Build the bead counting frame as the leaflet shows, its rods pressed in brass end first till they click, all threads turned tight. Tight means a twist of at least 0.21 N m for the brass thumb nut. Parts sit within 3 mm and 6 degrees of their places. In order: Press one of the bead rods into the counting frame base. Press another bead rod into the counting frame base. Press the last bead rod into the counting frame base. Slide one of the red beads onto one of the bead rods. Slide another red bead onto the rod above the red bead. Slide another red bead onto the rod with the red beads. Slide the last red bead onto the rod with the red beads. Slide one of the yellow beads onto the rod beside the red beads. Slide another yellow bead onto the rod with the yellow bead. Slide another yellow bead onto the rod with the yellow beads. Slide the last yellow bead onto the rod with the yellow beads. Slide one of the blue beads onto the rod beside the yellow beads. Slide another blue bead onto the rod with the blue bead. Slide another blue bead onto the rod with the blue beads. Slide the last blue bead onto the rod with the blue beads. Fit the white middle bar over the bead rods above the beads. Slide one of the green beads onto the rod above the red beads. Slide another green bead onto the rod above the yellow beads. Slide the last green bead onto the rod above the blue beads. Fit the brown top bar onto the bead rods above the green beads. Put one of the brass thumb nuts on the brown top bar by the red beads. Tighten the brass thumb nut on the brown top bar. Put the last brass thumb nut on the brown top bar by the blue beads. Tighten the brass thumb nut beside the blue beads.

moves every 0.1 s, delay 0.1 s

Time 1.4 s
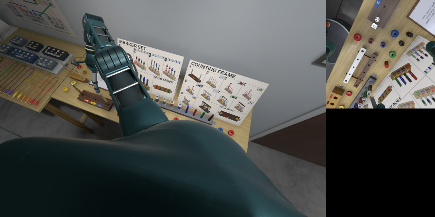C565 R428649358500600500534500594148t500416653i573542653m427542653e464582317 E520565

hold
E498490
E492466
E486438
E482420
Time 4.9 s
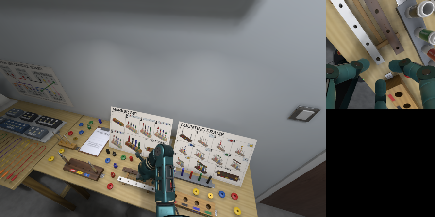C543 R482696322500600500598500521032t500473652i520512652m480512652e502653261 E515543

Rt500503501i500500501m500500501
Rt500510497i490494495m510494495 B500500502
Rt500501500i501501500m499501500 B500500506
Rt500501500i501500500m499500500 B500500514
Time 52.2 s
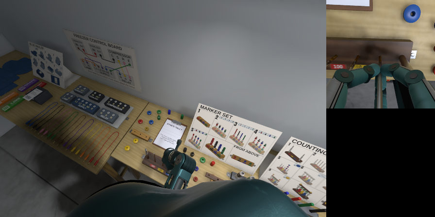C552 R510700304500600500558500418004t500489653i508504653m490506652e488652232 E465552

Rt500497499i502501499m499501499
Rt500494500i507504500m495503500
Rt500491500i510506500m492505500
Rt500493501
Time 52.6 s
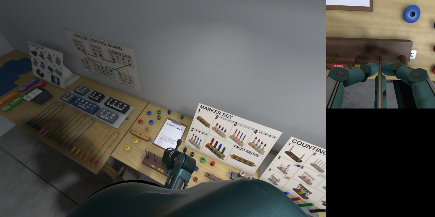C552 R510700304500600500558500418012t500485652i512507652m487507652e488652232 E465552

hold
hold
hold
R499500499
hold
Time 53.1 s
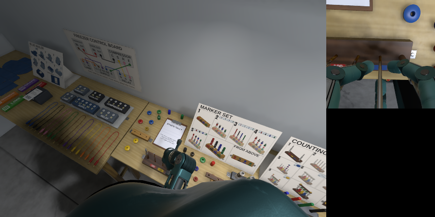C552 R510700304500600500558500418026t500479653i518511652m481511652e488652233 E465552

hold
hold
R500493500t500494500i505503501m495503501
R500483500t500490500i508505501m492505501
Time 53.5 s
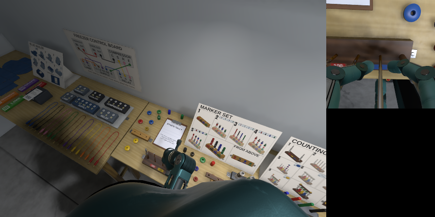C552 R510699304500600500558500418028t500478653i519511652m481511652e488652232 E465552

R500470500i507504500m493504500
R500459500
R500454500
R501456500
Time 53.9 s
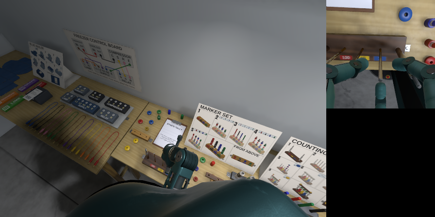C552 R510685304501600501558500418044t500469653i526515652m474515652e489652235 E465552

R504466500
R510476498500502500500
R525486494501505499500
R539492490502507499500
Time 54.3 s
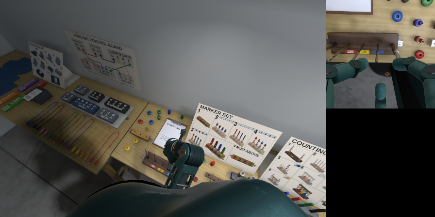C552 R515672302501600502555501416044t500469653i526515652m474515652e494652242 E465552

R546500487502508499500
R547507486502508499500
R541518482500506499500
R534528478499504500500
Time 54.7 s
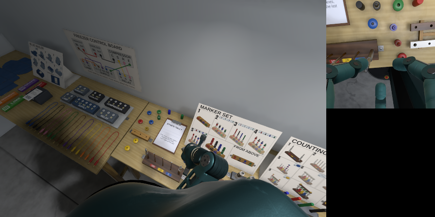C552 R533673297502600505546503411044t500469653i526515652m474515652e497652243 E465552

R524536475498503500500
R515540472498502500500
R507543471498501500500
R502543473498501500500
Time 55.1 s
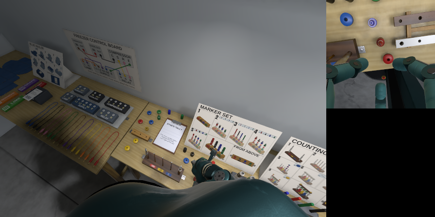C552 R542689286501600502543502410045t500469653i526515652m474515652e494652240 E465552

R500539478498501500500
R499533483
R499524489
R499515495
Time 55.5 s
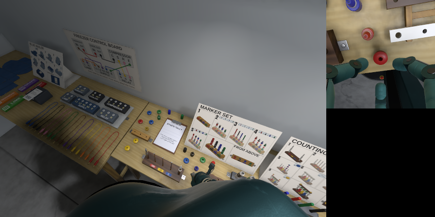C552 R542705277500600501542501409045t500469653i526515652m474515652e488652237 E465552

R499507498
hold
hold
hold
hold
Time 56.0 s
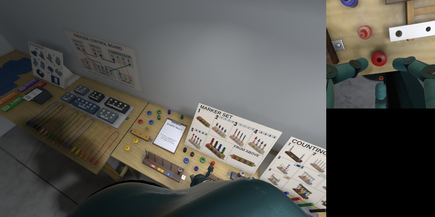C552 R542707276501600500542500409045t500469653i526515652m474515652e487652237 E465552

hold
R501499501
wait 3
R498507501
R497515501
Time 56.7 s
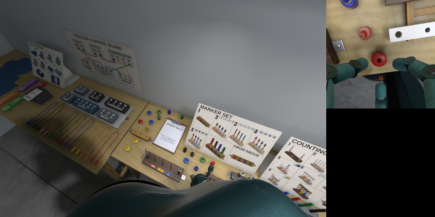C552 R542707276501600500542500409045t500469653i526515652m474515652e487652237 E465552

R498522501
R499526500
R500522500500500500500
R500514500t500504500i498499500m502499500
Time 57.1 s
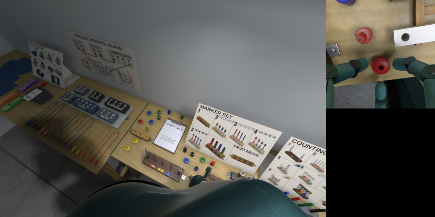C552 R541716277500600500542500409045t500469653i526515652m474515652e487652237 E465552

R500506500t500509500i493496500m507496500
Rt500512500i490494500m510494500
Rt500503499i497498499m503498499
Rt500506497i493496497m507496497
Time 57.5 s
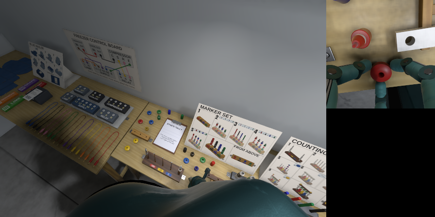C552 R541720277500600500542500409031t500477653i521512653m479512653e488652237 E465552

R500501500t500509495i489494494m511494494
Rt500510496i488493495m512493495
R500498500
R500492500
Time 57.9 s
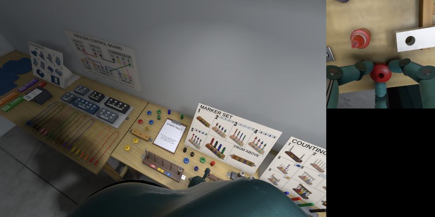C552 R541720277500600500542500409028t500478651i520511652m480511652e487652237 E465552

R500483500
R500469502
R500457505500501500500
R500451510501501500500
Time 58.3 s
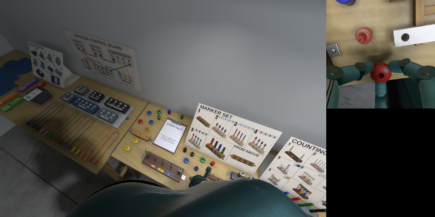C552 R541710277501600500541500409028t500479652i520511652m480511652e487652237 E465552

R499450515
R497451520501500500500
R494453524501500500500
R489455526501500500500
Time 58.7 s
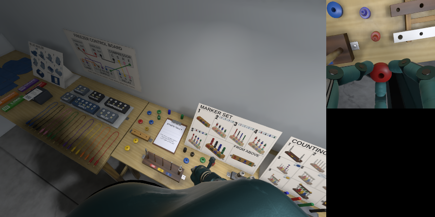C552 R541691283501600502541501409028t500479652i520511652m480511652e490652238 E465552

R483458527501500500500
R472468526501499500500
R463478526500497500500
R456488524500497501500
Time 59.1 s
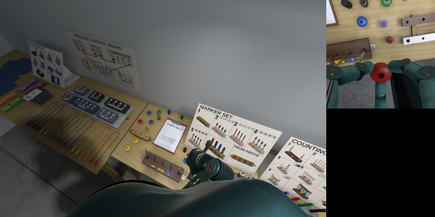C552 R531672296502600503542501409028t500479652i520511652m480511652e496652243 E465552

R453495523500497501500
R451500521499496501500
R451503521499496501500
R451505521500496502500
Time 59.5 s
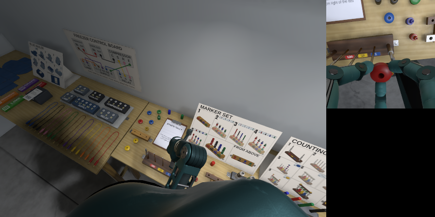C552 R510670306502600501547500412028t500479652i520511652m480511652e494652243 E465552

R452506520500496502500
R458507517500497501500
R466509514500498501500
R480511508500498501500
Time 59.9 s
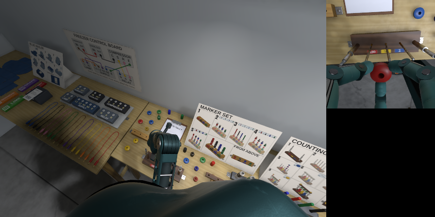C552 R493672313501600500551500414028t500479652i520511652m480511652e493652244 E465552

R493512503
R500508500
hold
Rt500508498m512494495
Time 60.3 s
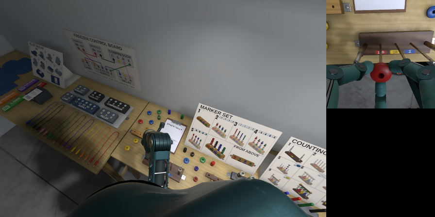C552 R488677315500600500552500415028t500479652i520511652m480511652e492652243 E465552

hold
R500502500
R499507501
R499514501
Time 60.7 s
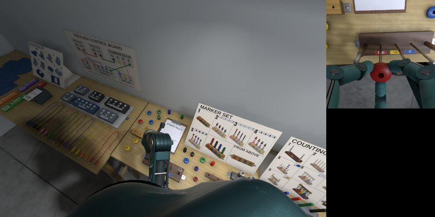C552 R488677315500600500552500415028t500478652i520511652m480511652e492652243 E465552

R500520500
R500526500
R500535500
R500542500t500506497i491495496m509495496
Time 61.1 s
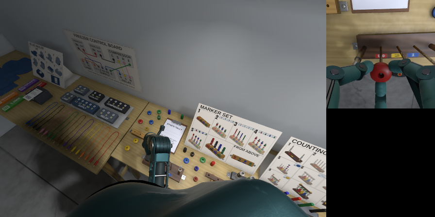C552 R487687315500600500552500415028t500479652i520511652m480511652e492652238 E465552

R500542500t500502499i497498499m503498499
R500538500t500499500i501500500m499500500
R500527500t500499500i501501500m499501500
R500516500t500498500i501501500m499501500
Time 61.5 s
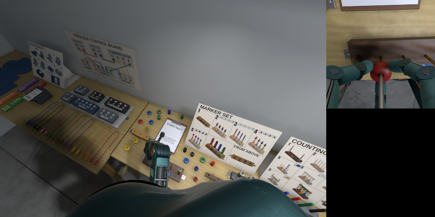C552 R487705315500600499552499415031t500477653i521512652m479512652e492652235 E465552

R500507500t500498500i502501500m498501500
Rt500493500i505503500m495503500
Ri505503500m495503500
Ri503502500m497502500
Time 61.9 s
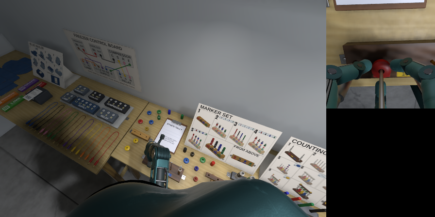C552 R487707315500600500552500415036t500474653i523513652m477513652e492652235 E465552

hold
hold
R500492500
R500482500
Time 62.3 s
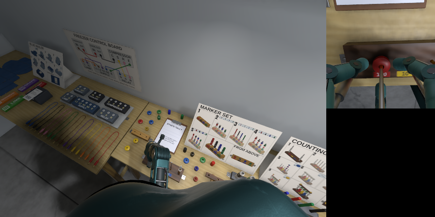C552 R487707315500600500552500415044t500470653i526515652m474515652e492652235 E465552

R500467500
R500455500
R500448500
R500448500
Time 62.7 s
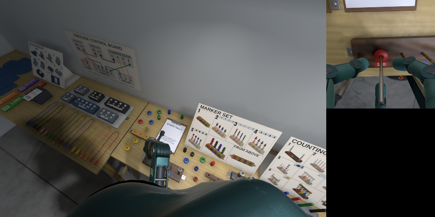C552 R487694315500600500552501415044t500469653i526515652m474515652e492652236 E465552

R500455500
R499464503
R494476516499499500500
R489486531499497500500
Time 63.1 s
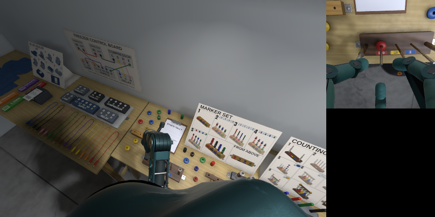C552 R487674316500600501552501415044t500469653i526515652m474515652e492652245 E465552

R484494542499495500500
R481496549500494500500
R480497551500494500500
R480497550500495500500
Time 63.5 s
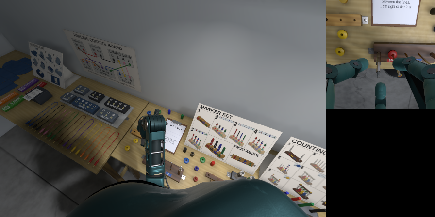C552 R481670332500600499558499418044t500469653i526515652m474515652e492649263 E465552

R480497550501495501500
R480496551501495501500
R479496551501494500500
R479496550501494500500
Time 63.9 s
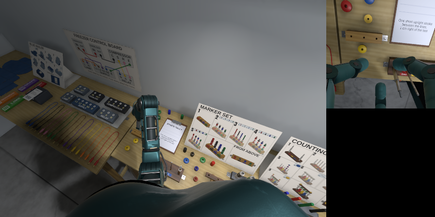C552 R471669357500600498565499424044t500469653i526515652m474515652e487637287 E465552

R479496550501495501500
R479496549502495501500
R481496545502495500500
R483497538502496500500
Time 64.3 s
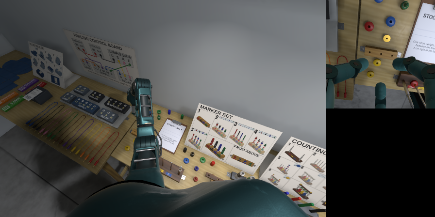C552 R463667376500600498570499428044t500469653i526515652m474515652e484625300 E465552

R488501525502497500500
R495506513
R499505505
hold
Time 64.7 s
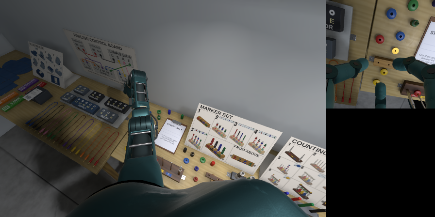C552 R458668387501600499573499432044t500469653i526515652m474515652e481612310 E465552

hold
hold
R500501500
R500504500e500504499
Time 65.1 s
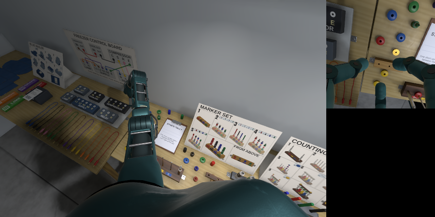C552 R458668388500600500573500432044t500469653i526515652m474515652e481612311 E465552

R500510499e500510499
R500516499e500517500
R500520500e500520500
R500525501e500521500
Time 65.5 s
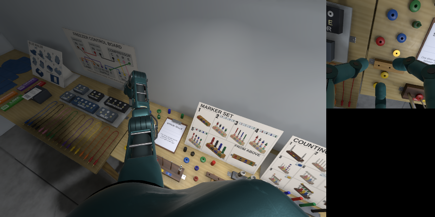C552 R458669388500600500573500432044t500469653i526515652m474515652e481614310 E465552

R500526501e500521500
R500523500e500522500
R500520500e500522500
R500522500e500522500
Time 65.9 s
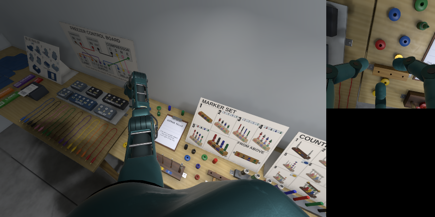C552 R458670388500600500573500432044t500469653i526515652m474515652e481612310 E465552

R500522500e500522500
R499521500e500522500
R500521500e500522500
R500522500e500522500
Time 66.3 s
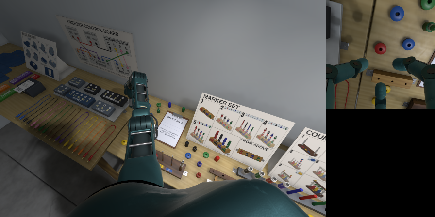C552 R458670388500600500573500432044t500469653i526515652m474515652e481614310 E465552

R500522500e500522500
R500522500e500522500
R500521500e500522500
R500517500e500522500
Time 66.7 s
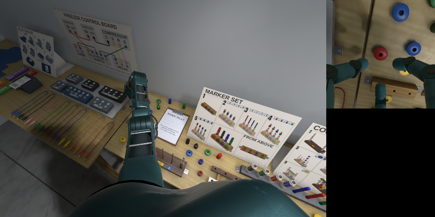C552 R458670388500600500573500432044t500469653i526515652m474515652e481614310 E465552

R500510500e500517500
R500504500
hold
hold
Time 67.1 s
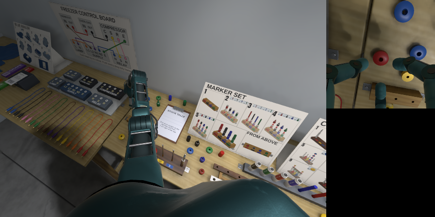C552 R458668388500600500573500432044t500469653i526515652m474515652e481612310 E465552

R500501499
hold
R500502500
R500508501
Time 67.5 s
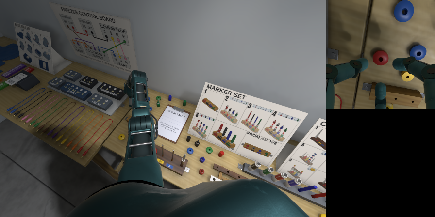C552 R458668388500600500573500432044t500469653i526515652m474515652e481612310 E465552

R501515501
R501522501500500501500
R500526500
R500522500
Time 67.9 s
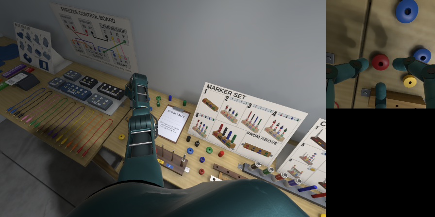C552 R458676388500600500573500432044t500469653i526515652m474515652e481611311 E465552

R500514500t500503500i498499500m502499500
R500506501t500509500i493496500m507496500
R500502500t500512500i490494500m510494500
Rt500504499i495497499m505497499
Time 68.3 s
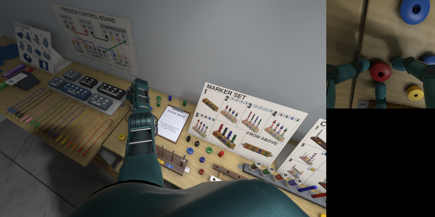C552 R458681388500600500573500432035t500475653i523513652m477513652e481609312 E465552

Rt500506497i491495496m509495496
Rt500509495i488493493m512493493
Ri488493494m512493494
R500499500
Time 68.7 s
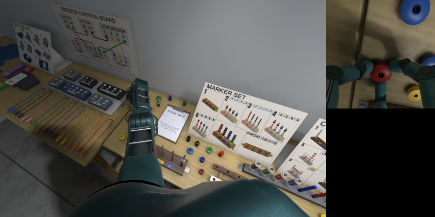C552 R458681388500600500573500432028t500479652i520511652m480511652e481610312 E465552

R500492500
R499483499
R497474498500499500500t500508497
R492470496500497500500
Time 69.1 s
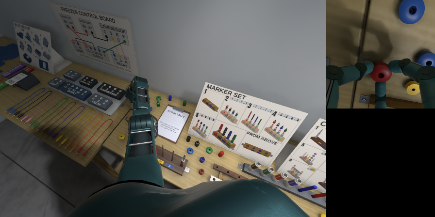C552 R458674388499600500573501432028t500479652i520511652m480511652e481612310 E465552

R478472489499491499500
R464476481499486499500
R457478477499484500500
R456479475499483500500
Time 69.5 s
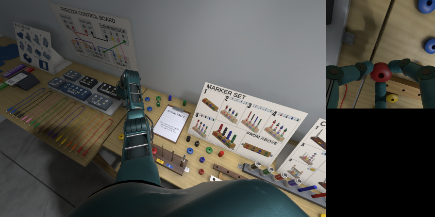C552 R444663381500600500584500446028t500479652i520511652m480511652e475614308 E465552

R456479475499482500500
R457479474499483500500
R457479474499483500500
R458479473499483500500
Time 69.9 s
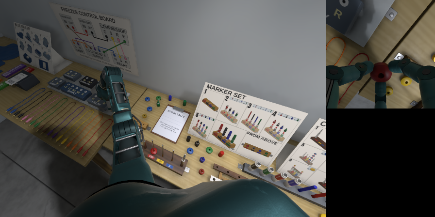C552 R428655371501600499594499467028t500479652i520511652m480511652e468614306 E465552

R458479472499483500500
R459479472499484501500
R459478471500484501500
R460478471500483500500
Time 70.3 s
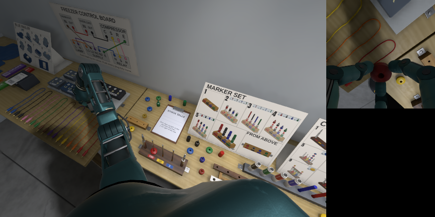C552 R408645357500600499600500495028t500479652i520511652m480511652e455610303 E465552

R460479470500483500500
R461480470500484501500
R465481472500486501500
R471483476500488501500
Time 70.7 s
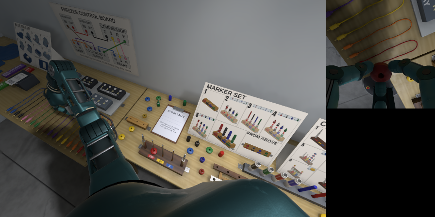C552 R393637346500600500599500516028t500479652i520511652m480511652e447606301 E465552

R480488483500491500500
R487492490500495500500
R494497496
R499499499499499501500
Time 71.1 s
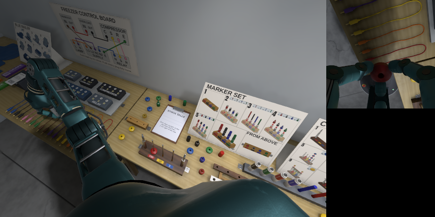C552 R385632340500600500596500527028t500479652i520511652m480511652e441601298 E465552

hold
R501500501500500500500
R500500500
hold
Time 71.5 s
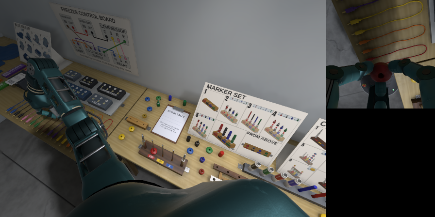C552 R385632340500600500596500528028t500479652i520511652m480511652e441601299 E465552

B500500501
B500500508
B500500523
R499500499 B500500540
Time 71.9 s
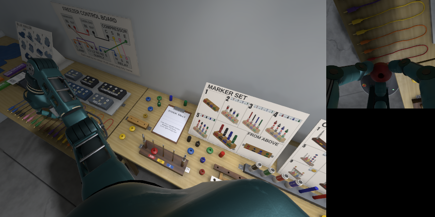C552 R385632340500600500596500528028t500479652i520511652m480511652e441601299 E465552

B500500554
R498500498 B500500563
B500500568
B500500569
